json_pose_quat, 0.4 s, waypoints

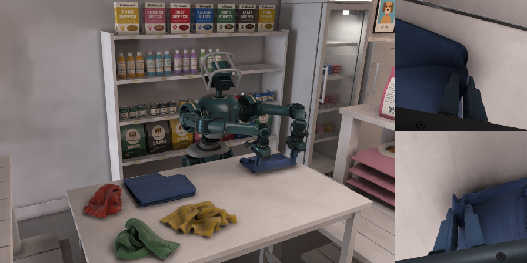R 501 -50 949, -13 1 -99, -99 5 13, 11. L 520 177 948, -12 2 -99, 99 -4 -12, 8. Base. Camera 1813 -1176 1723, -82 47 -33, 50 87 1
{"right": {"position": [0.501, -0.050, 0.949], "rotation": [0.044, 0.687, -0.724, -0.048], "gripper": 0.011}, "left": {"position": [0.520, 0.177, 0.948], "rotation": [0.047, -0.722, -0.689, 0.038], "gripper": 0.008}, "base": [0.000, 0.000, 0.000]}

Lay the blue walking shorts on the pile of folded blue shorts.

{"right": {"position": [0.434, -0.047, 1.093], "rotation": [0.003, 0.688, -0.726, -0.006], "gripper": 0.006}, "left": {"position": [0.453, 0.180, 1.092], "rotation": [0.007, -0.721, -0.692, -0.001], "gripper": 0.004}}
